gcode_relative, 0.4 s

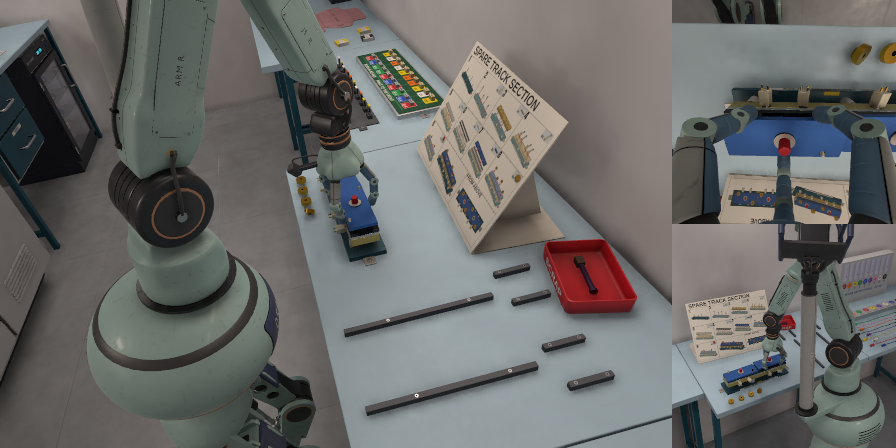R 285 159 83, 4 0 -100, 48 88 2, 74, tips 0 -42 147, 37 24 146, -42 24 150. Base. Camera 179 -620 677, 7 77 -63, 97 -20 -13

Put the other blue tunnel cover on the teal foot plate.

G91 G1 X-0.2 Y-0.5 Z-6.2 A0.0 B0.0 C0.0 S58.9
